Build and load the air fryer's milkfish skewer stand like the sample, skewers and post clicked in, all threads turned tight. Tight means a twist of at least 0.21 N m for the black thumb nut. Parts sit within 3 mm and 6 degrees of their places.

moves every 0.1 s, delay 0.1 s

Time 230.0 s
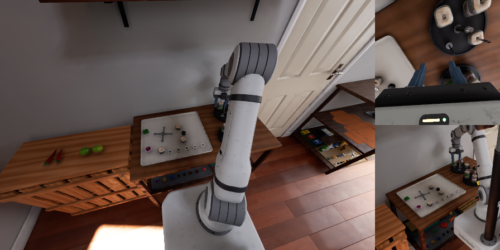C548 R549636410501600500599499486049e537533328

R445507487500513501500
R444507486500513501500
R444507486500513501500
R444508487500513500500
R445508487500513500500
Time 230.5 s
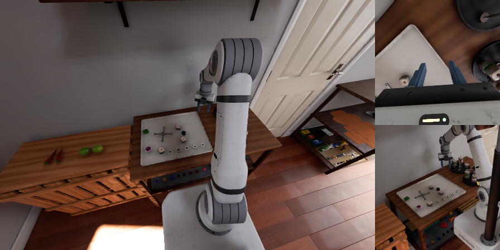C548 R523639403500600500594500466049e528530325

R445507486500512500500
R444507487500512501500
R444507487500513501500
R444508486500513501500
R445508486500513500500
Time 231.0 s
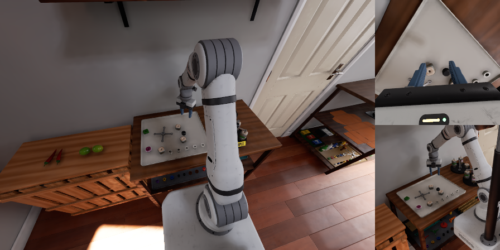C548 R492643396500600500583500445049e514531323

R444508487500513500500
R444507487500513500500
R444507487500513501500
R444507486500513501500
R445508487500513501500
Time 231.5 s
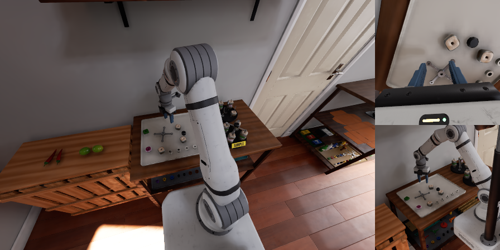C548 R464647390500600500569500427049e500534323

R444507487500513500500
R444507487500513500500
R445507487500512500500
R448508487500512501500
R459510490500510501500
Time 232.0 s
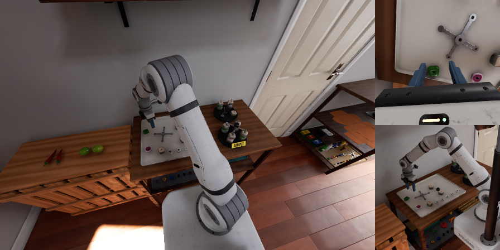C548 R439651384501600500553500415049e489539323

R475514493500506501500
R489513497
R497508499
hold
hold
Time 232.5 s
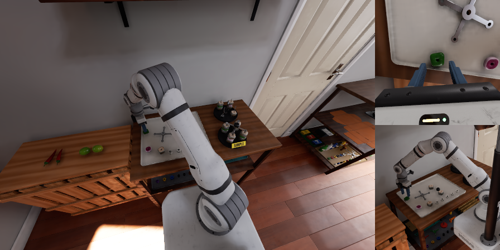C548 R430656382500600500546500411049e481544324

hold
R500507501500501500494
R500514501
R500519500500502500500
R500517500
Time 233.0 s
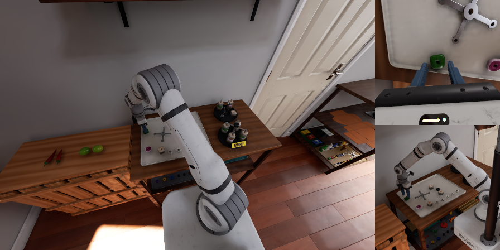C548 R430660382500600500546500411043e480546325

R501514499
R501511500
R500506500
R500502500
hold
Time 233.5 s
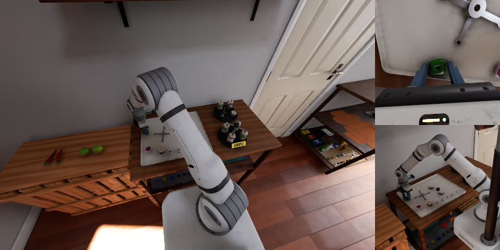C548 R430665382500600500545500410043e479549327

hold
R500500500500500500497
R500500500500500500496
hold
R500499500500500500497
hold
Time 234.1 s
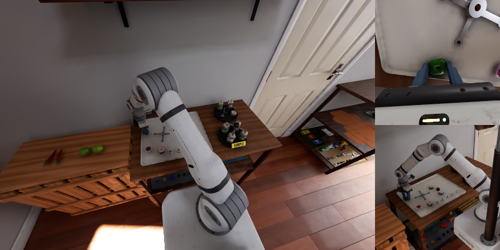C548 R430665382500600500545500410039e479549327

R500499500500500500497
hold
hold
R501494500
R502483500
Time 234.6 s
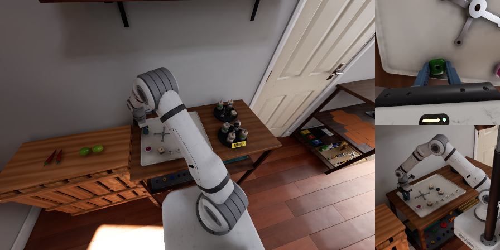C548 R430665382500600500545500410034e479549327

R512475502500498500500
R528474506500493500500
R544479510500489500500
R552485513500488500500
R555489513500487500500
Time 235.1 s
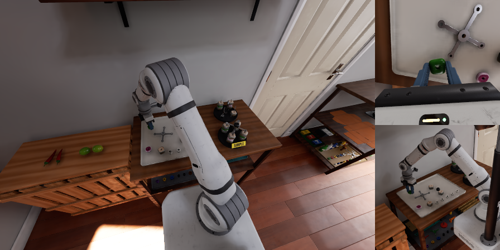C548 R442655385499600500554500416034e486542324

R556490513500487499500
R556489513500487499500
R556489513500487500500
R556490513500487500500
R556490513500487500500
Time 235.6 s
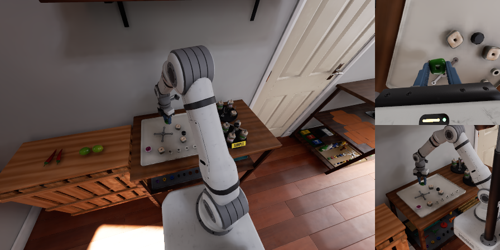C548 R470649391499600500571501430034e501535324

R555490513500487499500
R555490513500487499500
R556490513500487499500
R556490513500487500500
R556490513500487500500
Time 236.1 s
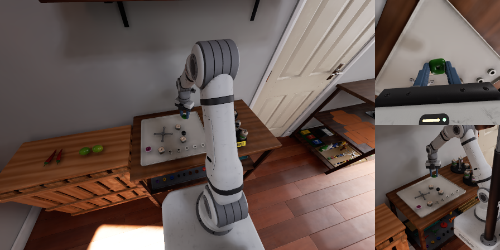C548 R498644398500600500585500448034e515531324

R555490513500487499500
R555490513500487499500
R555490513500487500500
R556490514500487500500
R556490513500487499500
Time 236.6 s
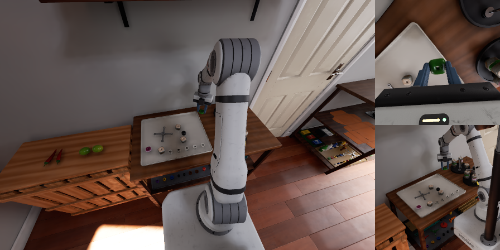C548 R526640404499600500595501468034e527531325

R556490513500487499500
R555489513500487500500
R555489514500488500500
R555490513500488500500
R556490513501487499500
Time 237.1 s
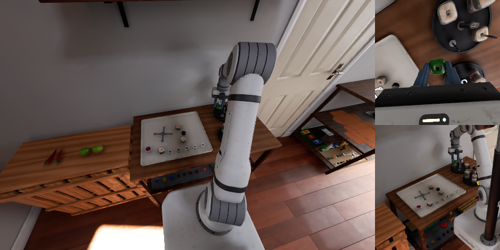C548 R557634411499600500600501492034e541534329

R556490513501487499500
R554491513500487499500
R550494512500488500500
R539502509500490500500
R522511505
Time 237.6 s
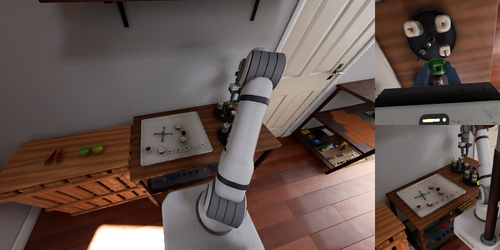C548 R581630417500600500599500512034e550540333

R508514502
hold
hold
hold
R500500500
